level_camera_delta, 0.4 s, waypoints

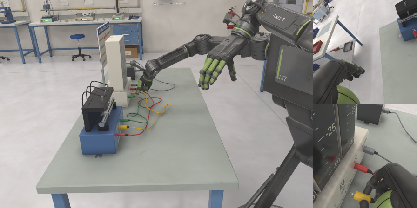R -128 531 1305, -45 89 -9, 1 10 99, 2, tips 17 34 106, 18 57 108, 7 45 62, -10 43 56, -22 42 51. L 181 258 725, 0 100 0, 91 0 41, 96, tips 15 12 123, 21 -106 124, 4 -106 125, -13 -107 122, -28 -104 102. Base. Camera 1446, -1 41 91, 100 3 0

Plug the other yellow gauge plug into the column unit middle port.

R487500499500504501498t500505497i501493497m500500500r500500500l501499501 L500500500 B500500500
